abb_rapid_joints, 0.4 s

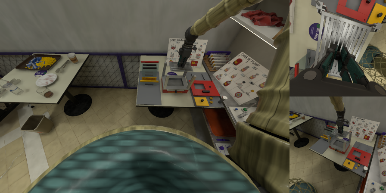R joints 134 16 9 91 -25 -47 -77, 819 -295 266, 0 0 -100, -100 2 0, 14. Torso joints 679. Base. Camera 123 2 767, 58 1 -81, 1 -100 0
MoveAbsJ [134.4,16.0,9.0,90.9,-24.6,-47.0,-76.8], vmax, fine, tool0;
g_MoveTo 13.7;
Set_torso [678.9];
Set_base [0.0,0.0,0.0];

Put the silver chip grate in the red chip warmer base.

MoveAbsJ [127.0,15.3,8.8,91.0,-25.6,-39.2,-75.6], vmax, fine, tool0;
g_MoveTo 0.0;
Set_base [0.1,0.0,0.0];
